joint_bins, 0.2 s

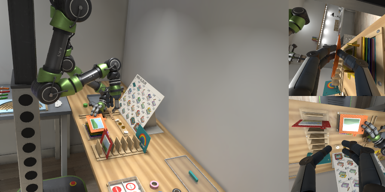R joints -16 -24 134 -28 -109 -91, 301 -174 1036, 1 25 -97, -15 96 24, 25, tips 0 -22 146, 12 20 147, -12 20 147. L joints -4 -1 59 37 -92 -130, 253 25 883, -58 -81 -3, -5 7 -100, 0, tips 0 7 144, 12 -7 146, -12 -7 146. Torso joints 803. Base. Camera -90 -1306 1629, 42 82 -39, 91 -40 12

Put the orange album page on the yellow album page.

128 128 128 128 128 128 51 128 128 128 128 128 128 128 128 128 128 128 127 128 129 128 0 128 128 128 128 128 128 128 128 128 128 128 128 128
